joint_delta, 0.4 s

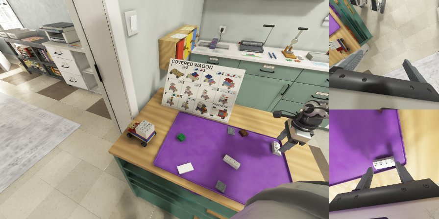R joints 78 101 -117 75 -75 53 -69, 201 -653 54, 0 1 -100, 61 -79 0, 61. L joints 132 63 -102 109 -63 108 -132, 359 291 422, 0 0 -100, 0 100 0, 110. Torso joints 459. Base. Head -24 42. Camera 116 -34 559, 68 -30 -67, -41 -91 0

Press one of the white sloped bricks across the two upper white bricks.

R493484482489515479498500 B500500500
